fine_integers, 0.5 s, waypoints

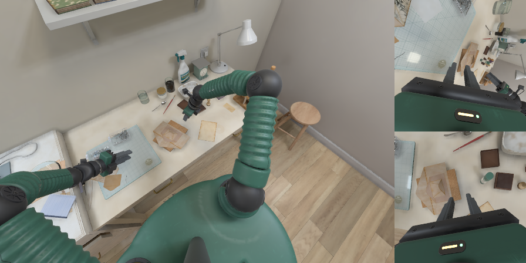R 564 -318 907, 32 12 -94, 34 -94 0, 36. L 543 74 906, 25 -70 -67, 24 -63 74, 24. Base. Camera 89 -42 1639, 41 -31 -86, -60 -80 0
56401,-31842,90737,-29867,-5295,-5293,3557,54321,7394,90636,22747,4088,1711,2409,0,0,0

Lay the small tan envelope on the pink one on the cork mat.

done
